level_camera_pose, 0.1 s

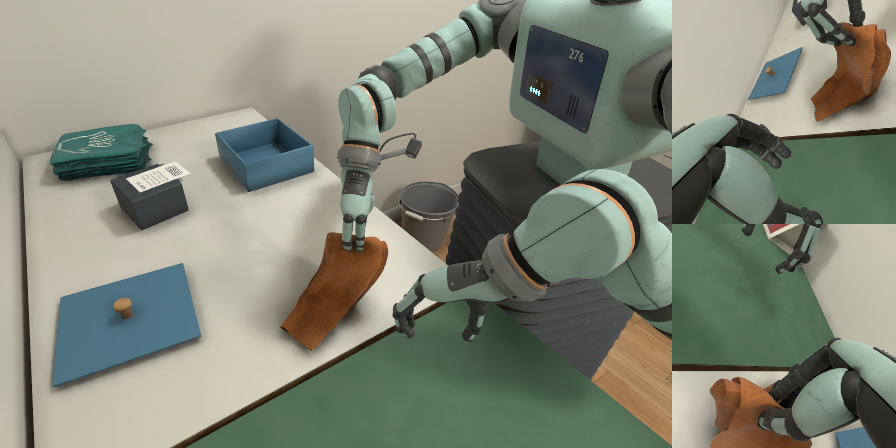R 31 408 489, 0 100 -1, -26 -1 -97, 4, tips 13 27 105, 18 43 106, 3 43 106. L 117 383 305, 0 100 0, 98 0 -20, 53, tips 12 -6 105, 18 -72 105, 3 -72 105. Base. Camera 1335, 0 60 80, 100 0 0
R508602372500600499474499403004t500500500i500500500m500500500 L529596326500600500598500480053t500500500i500500500m500500500 B500500500

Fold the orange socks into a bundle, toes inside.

R510610381500600500474500403000t500513496i499494498m500497499 Li500500501
